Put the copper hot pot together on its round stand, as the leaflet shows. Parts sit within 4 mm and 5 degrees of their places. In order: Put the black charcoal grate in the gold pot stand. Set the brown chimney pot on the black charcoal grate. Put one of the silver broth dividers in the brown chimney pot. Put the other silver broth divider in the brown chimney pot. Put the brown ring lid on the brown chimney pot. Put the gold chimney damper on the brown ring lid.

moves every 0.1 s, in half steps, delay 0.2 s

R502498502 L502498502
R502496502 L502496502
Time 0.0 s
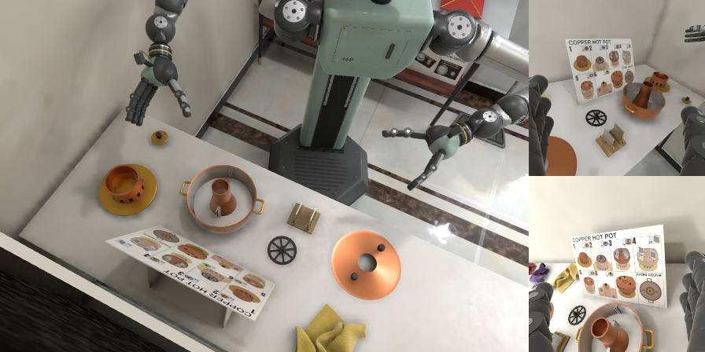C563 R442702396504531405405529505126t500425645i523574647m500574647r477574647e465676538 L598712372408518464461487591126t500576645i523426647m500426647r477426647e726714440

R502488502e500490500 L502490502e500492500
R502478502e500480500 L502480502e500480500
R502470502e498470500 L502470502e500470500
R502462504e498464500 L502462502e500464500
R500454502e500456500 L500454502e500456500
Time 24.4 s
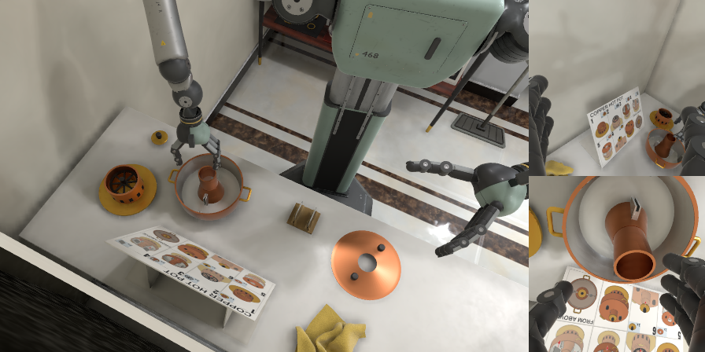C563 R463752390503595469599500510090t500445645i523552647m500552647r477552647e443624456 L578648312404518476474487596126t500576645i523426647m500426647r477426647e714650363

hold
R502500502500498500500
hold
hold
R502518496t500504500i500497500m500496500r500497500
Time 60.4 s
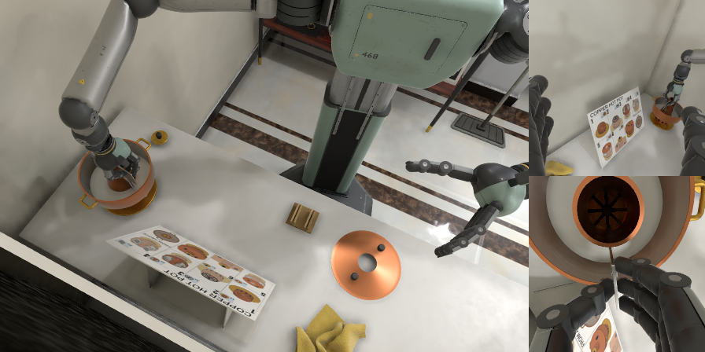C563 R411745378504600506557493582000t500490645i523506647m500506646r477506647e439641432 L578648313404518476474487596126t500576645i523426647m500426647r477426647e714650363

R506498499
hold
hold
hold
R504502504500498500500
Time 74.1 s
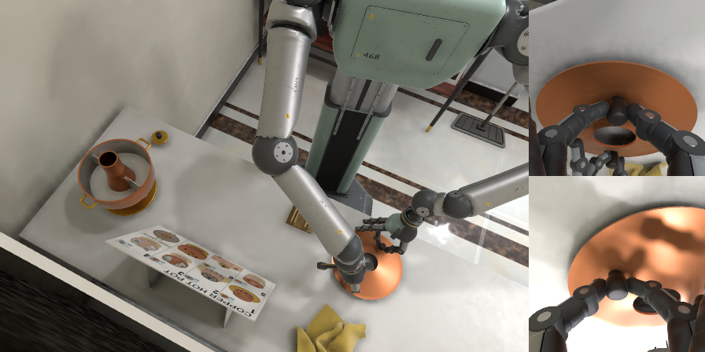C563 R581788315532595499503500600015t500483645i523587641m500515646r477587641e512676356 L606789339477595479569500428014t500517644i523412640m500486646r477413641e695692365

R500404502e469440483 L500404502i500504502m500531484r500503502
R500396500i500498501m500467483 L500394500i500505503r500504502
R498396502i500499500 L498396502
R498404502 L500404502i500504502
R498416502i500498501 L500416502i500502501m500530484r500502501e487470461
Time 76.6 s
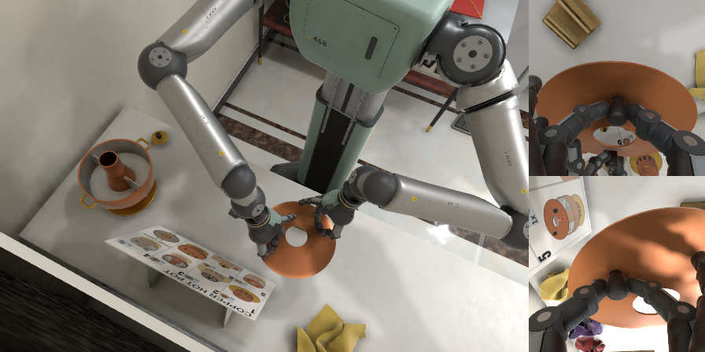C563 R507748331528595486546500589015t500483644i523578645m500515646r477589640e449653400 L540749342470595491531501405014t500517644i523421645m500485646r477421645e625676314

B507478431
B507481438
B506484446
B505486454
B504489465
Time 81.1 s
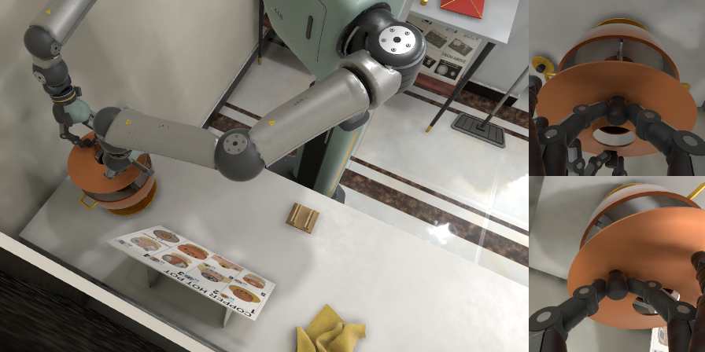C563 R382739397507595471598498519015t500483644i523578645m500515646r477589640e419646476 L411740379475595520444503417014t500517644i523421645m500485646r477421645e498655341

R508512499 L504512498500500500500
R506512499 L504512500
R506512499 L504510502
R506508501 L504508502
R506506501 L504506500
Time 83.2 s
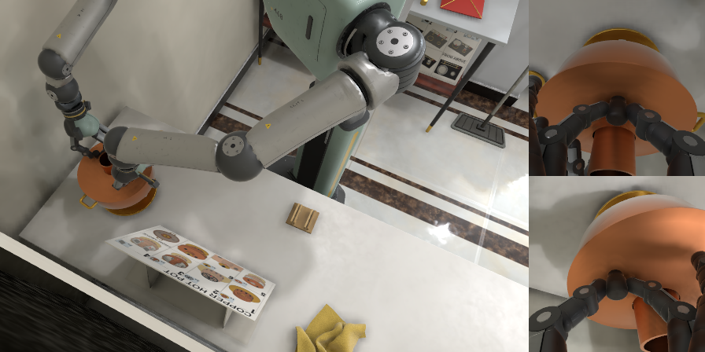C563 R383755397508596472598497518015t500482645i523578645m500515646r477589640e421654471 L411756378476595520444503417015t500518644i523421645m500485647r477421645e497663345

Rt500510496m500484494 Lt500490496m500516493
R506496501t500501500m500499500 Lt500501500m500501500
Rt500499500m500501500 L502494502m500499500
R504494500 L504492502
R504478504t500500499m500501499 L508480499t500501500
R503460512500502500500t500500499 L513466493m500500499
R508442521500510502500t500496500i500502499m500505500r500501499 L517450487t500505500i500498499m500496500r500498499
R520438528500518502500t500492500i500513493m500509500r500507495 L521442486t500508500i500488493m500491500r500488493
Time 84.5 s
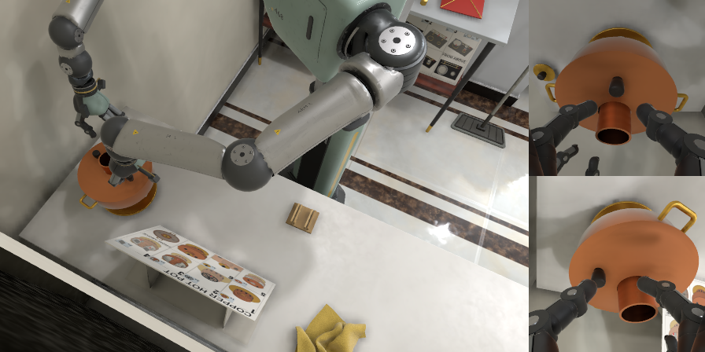C563 R393744411499595470600498492046t500468645i523597634m500531646r477596635e420649498 L415741376475595520444503417041t500530645i523404635m500471647r477403634e501656337

R561542559500536500500 Li500496496r500498498
R559546557500536502500r500504497 Lr500498498
R558552555500536502500 Lr500497497
R554554553500536500500r500502498
R554558553500536500500 Li500499499
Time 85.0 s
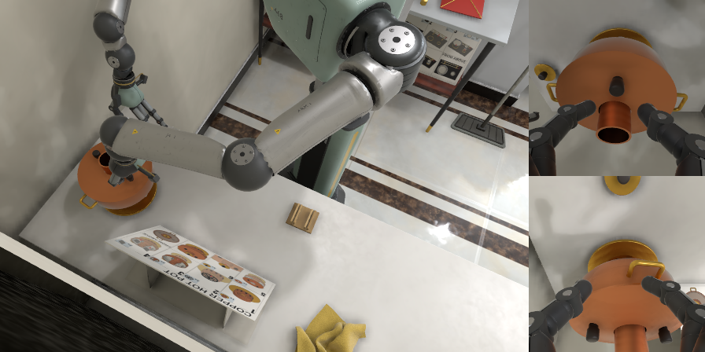C563 R408756427488595472591499459050t500466645i523602629m500532646r477602630e425655514 L415741375475595520444503417041t500530645i523399630m500471647r477400632e501656337

R548562546500534502500
R545566542500534502500
R537566535500532502500
R530562527500528502500e508532495
R517548513500520502500e503526486
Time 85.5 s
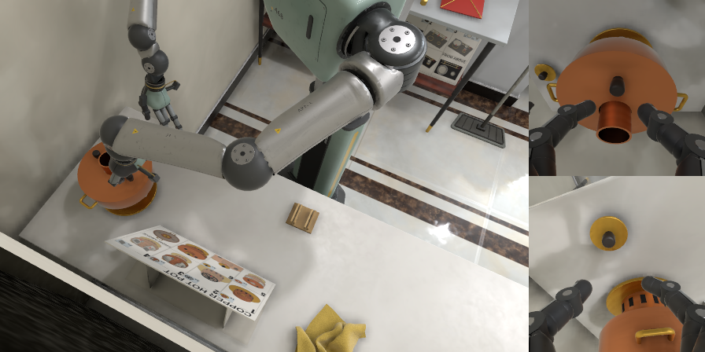C563 R420774439479595477573500432050t500466645i523602630m500533646r477603629e430665521 L415741375475595520444503417041t500530645i523398629m500471647r477400631e501656337

R509534507500514500500e501520486
R504516500500508500500
hold
R502498500
hold
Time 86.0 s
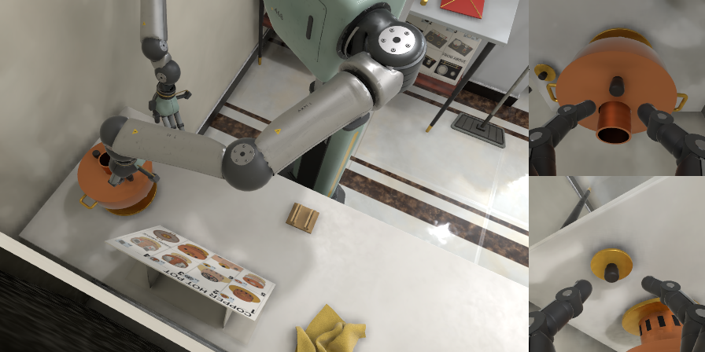C563 R422782441476595480565500424050t500466645i523602630m500533646r477603629e430669519 L415741375475595520444503417041t500530645i523398629m500471647r477400631e501656337

hold
hold
R502498498 L504498498
R504498496 L506498497
hold
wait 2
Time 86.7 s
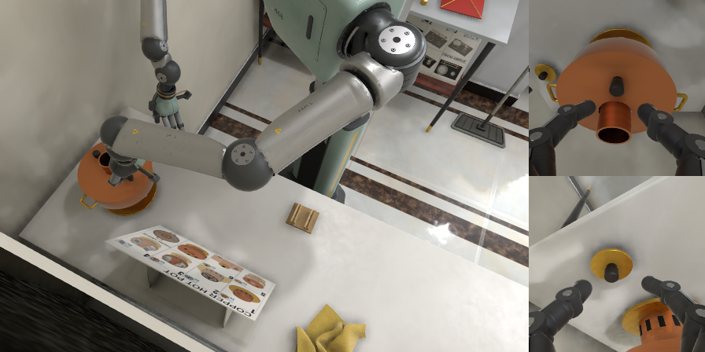C563 R422782441476595480565500424050t500466645i523602630m500533646r477603629e430669518 L415741375475595520444503417041t500530645i523398629m500471647r477400631e501656336

R490510497t500502500m500498500 L504498500
R480524494t500506500m500494500
R479532492t500509500m500491500
R483534491498498502500t500511500m500489500
R489528493t500512500m500488500
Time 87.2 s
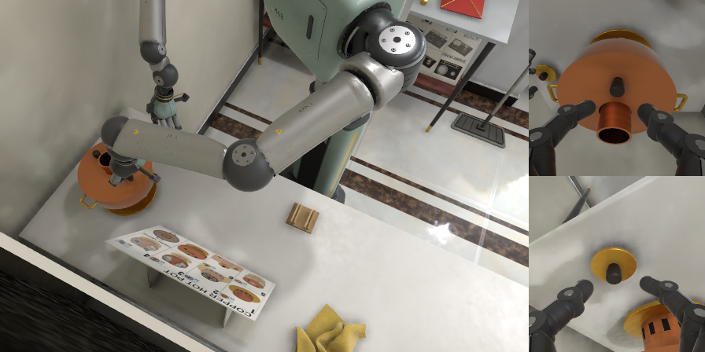C563 R418787440476595480565500424040t500470645i523602630m500528646r477603629e430671516 L415741375475595520444503417041t500530645i523398629m500471647r477400631e501656336

R496520496500500500500t500511500m500488500
R498514498t500502499m500497499
R500508498t500510497i500498501m500485494r500496503
R502502498t500518492i500496504m500473486r500494505
Rt500525488i500494505m500465480r500494505
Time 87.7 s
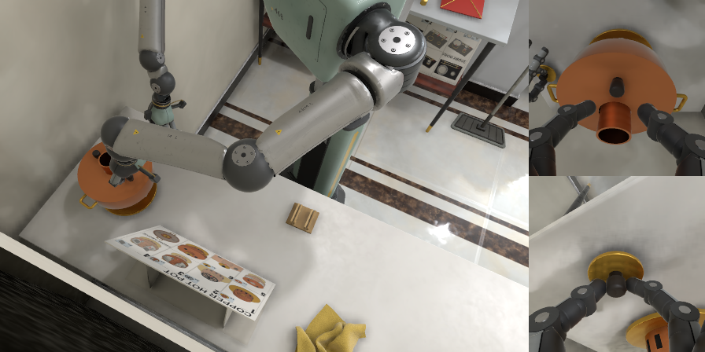C563 R416792439476595479565500424016t500481644i523601630m500515645r477602630e430674513 L415741375475595520444503417041t500530645i523398629m500471647r477400631e501656336

Ri500494505m500467481r500494505
Ri500494505r500494505
Rt500518492i500493505m500474487r500493505
Rt500512496i500493505m500483493r500493504
R502490498t500510497i500494504m500486495r500493504
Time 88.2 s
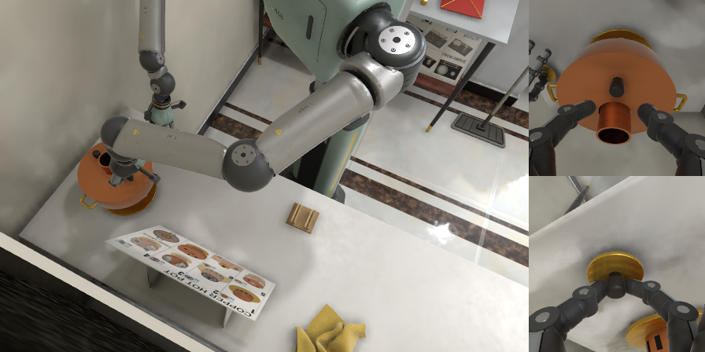C563 R416792439476595479565500424013t500483644i523593637m500513645r477592637e430674513 L415741375475595520444503417041t500530645i523398629m500471647r477400631e501656336

R502482498i500495503r500493504
R502472500i500497501m500485494r500493504
R502464500
R502462500t500511496i500497502m500483493r500495502
R502470500t500514494i500494503m500479490
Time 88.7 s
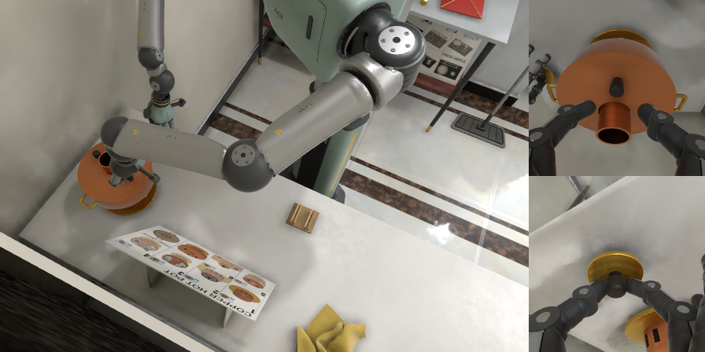C563 R416787439476595479565500424014t500482644i523585642m500514646r477582643e430672515 L415741375475595520444503417041t500530645i523398629m500471647r477400631e501656336

R504482500t500517493i500495502m500476488r500497501
Rt500519491i500498501m500472485
Rt500521490i500498501m500469483
Rt500523488i500497501m500466480
R502494498i500498501 L506498499
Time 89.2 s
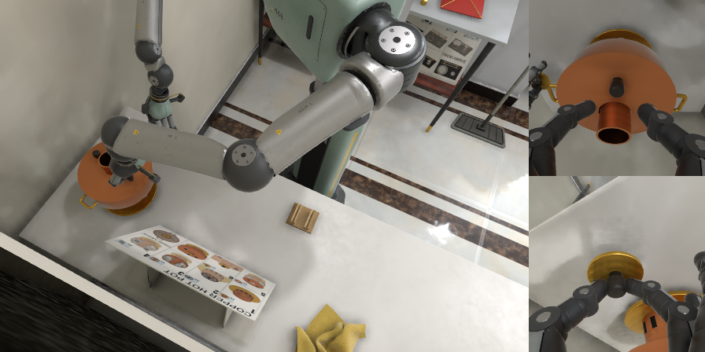C563 R416783439476595479565500424013t500483644i523581644m500514645r477578645e430670517 L415741375475595520444503417041t500530645i523398629m500471647r477400631e501656336

R502478498500498500500i500498500 L521494488500494500500
R504456496500496500500t500522489e492474503 L538488473500486502500
R507430489500494500500 L560484459502478504500
R510412479500492500500 L575480448502472504500
R511404467500492500500 L587478439502468502500
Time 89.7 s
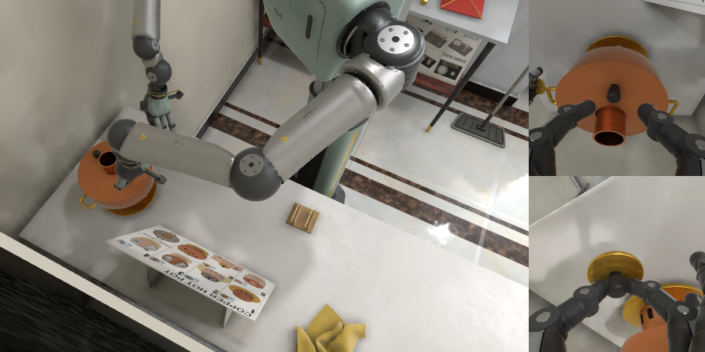C563 R416775438477595478567499426013t500484644i523577645m500514645r477578645e429665518 L422739370472594518452502412041t500530645i523398629m500471647r477400631e509657328

R512402455500492500500 L590476437502466504500
R509408443502492500500 L590478437500466504500
R506412432502490498500e471466439 L588478437500466504500
R498418424500490498500 L588476435500464504500
R491428419500492500500 L590476435500464502500
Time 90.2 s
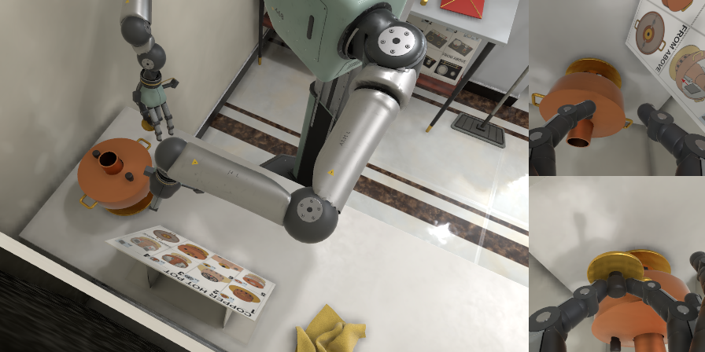C563 R418750424479595476573499432013t500484644i523577645m500514645r477578645e424656511 L445733353464593508482502402041t500530645i523398629m500471647r477400631e534658310

R483438414502492500500 L590476437500466502500
R470444409500490500500 L590476437500466504500
R457456412500490500500 L588478437498466504500
R445468417500492500500 L585478439498466504500
R436482426500492500500 L579478443498466502500
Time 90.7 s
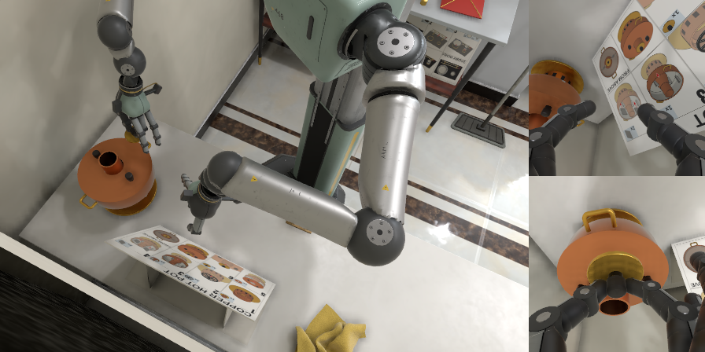C563 R412734401482595475579499438013t500484644i523577645m500514645r477578645e419650491 L468727335460592495515501401041t500530645i523398629m500471647r477400631e560654302

R439498443500492500500e501490438 L573480450498470502500
R451512464498494502500 L555484463498478502500
R467516481498496502500 L538488475498486500500
R486514497 L519494490500492500500
hold
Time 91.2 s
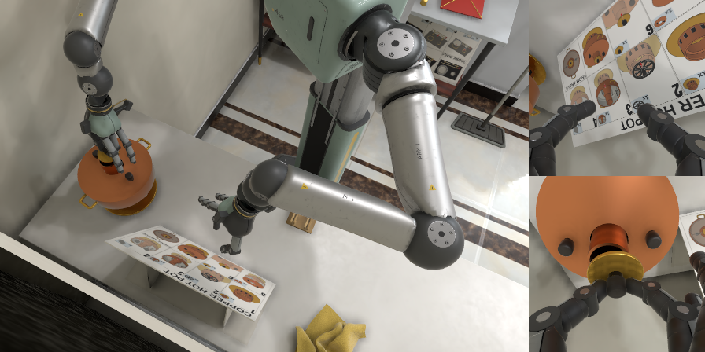C563 R398734387483595474582499443013t500484644i523577645m500514645r477578645e419649477 L485723321461591484538500407041t500530645i523398629m500471647r477400631e578650301

hold
hold
hold
hold
L500498504e492496499
R502498504 L499498506e490494499
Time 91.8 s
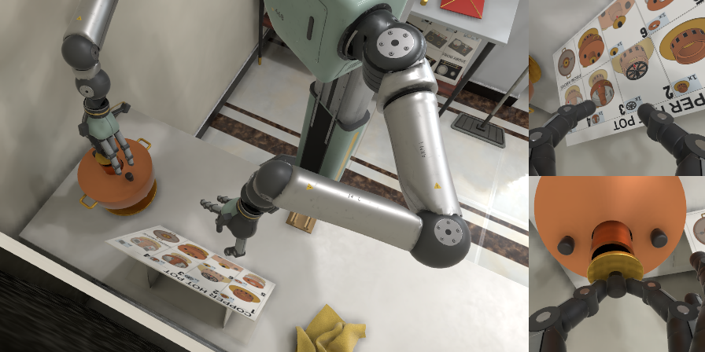C563 R397735387483595474582499443013t500484644i523577645m500514645r477578645e419650477 L485723321461591484539500408041t500530645i523398629m500471647r477400631e579650301

hold
hold
hold
R498500504
R496506506498500498500
R497510506
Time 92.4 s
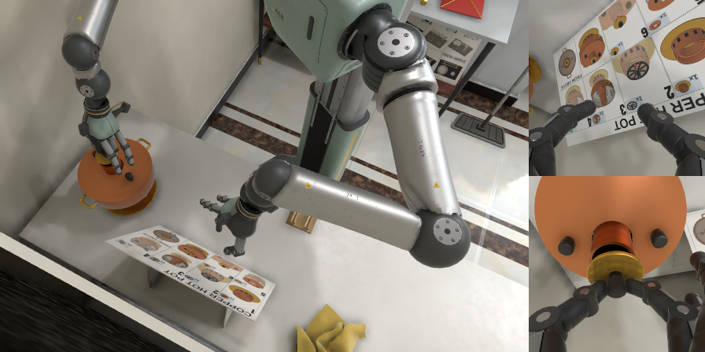C563 R397735387483595474582499443013t500484644i523577645m500514645r477578645e419650478 L485723321461591484539500408041t500530645i523398629m500471647r477400631e578649301

R499512506
R502512504
R502514502
R502512502
R502510502
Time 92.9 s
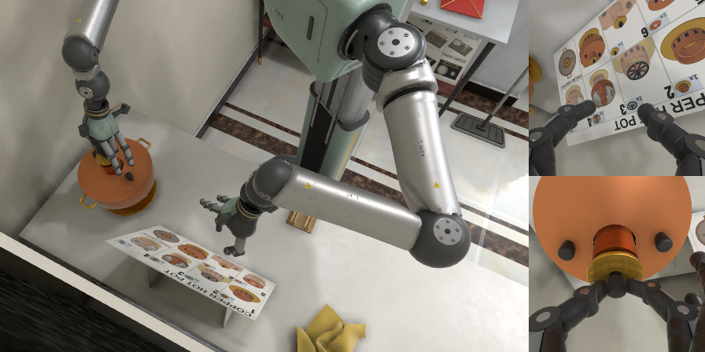C563 R396739388484595473582498443013t500484644i523577645m500514645r477578645e419652478 L485723321461591484539500408041t500530645i523398629m500471647r477400631e579649301

R502504502
hold
hold
Rt500517492m500473486
R502496502t500506498m500490497
Rt500499500m500500501
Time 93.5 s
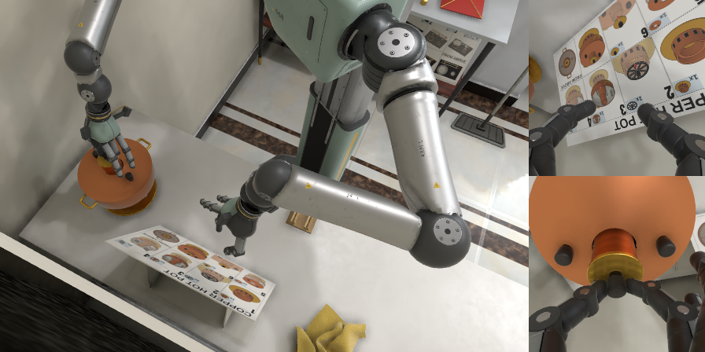C563 R396741388484595473582498443013t500483644i523577645m500514646r477578645e420653478 L485723321461591484539500408041t500530645i523398629m500471647r477400631e579649301

R502492504m500501500
R503480508
R507464513t500500499m500500499
R511444517t500497500i500503499m500503499r500503499
R512428523t500492501i500510495m500508500r500510495
R512424523t500488501i500514493m500512501r500516491
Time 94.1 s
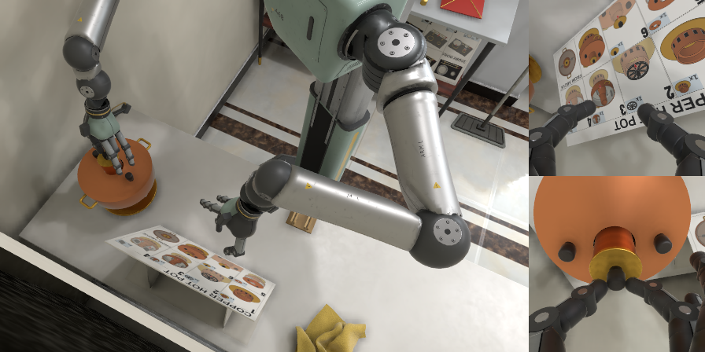C563 R397735389484595473582498443017t500482644i523577645m500516646r477578645e419649481 L485723321461591484539500408041t500530645i523398629m500471647r477400631e579649301

R512430521t500487501i500517490m500513501r500515491
R511446517t500486500i500514490m500513500r500513491
R507460513t500486500i500511492m500512500r500509493 L500498502
R505480508t500486500m500512500r500506495
Rt500487500m500512500
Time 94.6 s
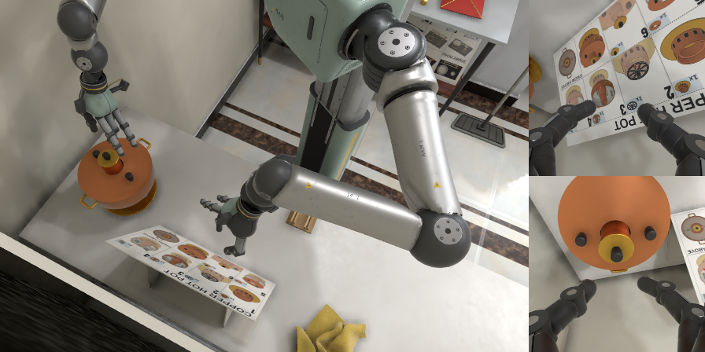C563 R400718394484595473583498444048t500466645i523597634m500532646r477597634e418642486 L485723322461591484539500408041t500530645i523398629m500471647r477400631e578649301

Rt500492500i500501499m500508500r500502498
Rt500496500
hold
Ri500502498
hold
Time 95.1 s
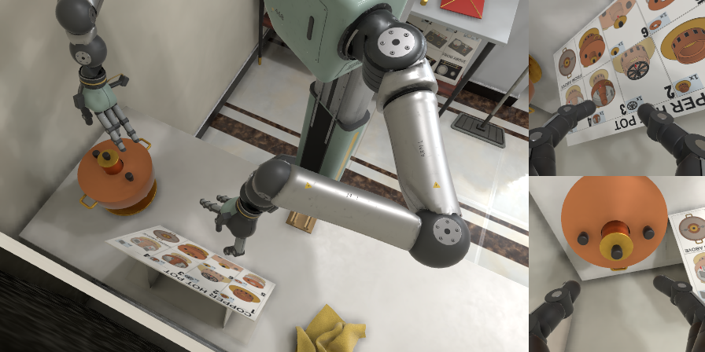C563 R400717395484595473582498443074t500453645i523601631m500545647r477602630e418642487 L485723321461591484539500408041t500530645i523398629m500471647r477400631e578649301

hold
hold
hold
hold
hold
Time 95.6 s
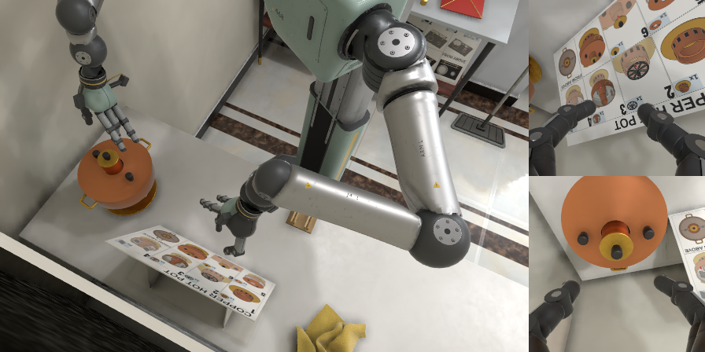C563 R400717395484595473582498443074t500453645i523601631m500545647r477602629e418642487 L485723321461591484539500408041t500530645i523398629m500471647r477400631e578649301

hold
hold
hold
hold
hold
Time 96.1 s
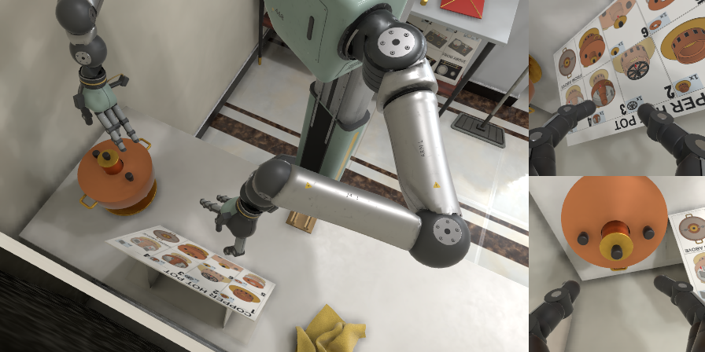C563 R400717395484595473582498443074t500453645i523601631m500545647r477602629e418642487 L485723321461591484539500408041t500530645i523398629m500471647r477400631e578649301

done
